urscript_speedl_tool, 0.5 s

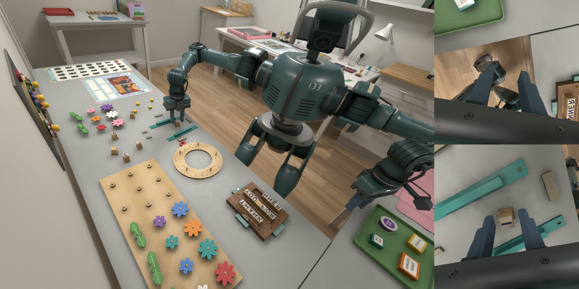R -118 563 781, 0 100 0, 89 0 45, 34. L 475 470 318, 0 100 -1, -97 0 -26, 34. Base. Camera 598, 9 66 74, 99 -13 0

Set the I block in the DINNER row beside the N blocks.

speedl(in_tool([0.000, 0.000, 0.007, 0.00, 0.00, 0.00]), a=5) # right
rq_move(176) # right
speedl(in_tool([0.000, 0.000, 0.000, 0.00, 0.00, 0.00]), a=5) # left
rq_move(176) # left
set_base([0.000, 0.000, 0.000])
